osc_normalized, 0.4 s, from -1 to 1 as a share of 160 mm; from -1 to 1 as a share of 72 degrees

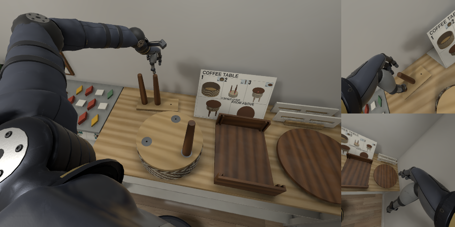R 442 -303 1450, 0 0 -100, 100 0 0, 96, tips 15 -12 123, 21 106 124, 4 106 125, -13 107 122, -28 104 102. L 620 518 1148, 2 -9 -100, -95 -31 1, 38, tips 15 -10 124, 15 -83 125, 6 -44 74, -10 -40 66, -21 -39 59. Base. Head 37 52. Camera 110 45 1644, 49 37 -78, 60 -80 0

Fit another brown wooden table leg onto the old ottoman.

[0.000, 0.000, 0.000, 0.000, 0.000, 0.000, -1.00, 0.000, 0.000, 0.000, 0.000, 0.000, 0.000, 0.000, 0.000, 0.000, 0.000, 0.000, 0.000, 0.000, 0.000, 0.000, 0.138, 0.224, -0.207, 0.050, 0.023, 0.328, 0.21, 0.000, 0.000, 0.000, 0.000, 0.000, 0.000, 0.000, 0.000, 0.000, 0.000, 0.000, 0.000, 0.000, 0.000, 0.000, 0.000, 0.000, 0.000, 0.000, 0.000]
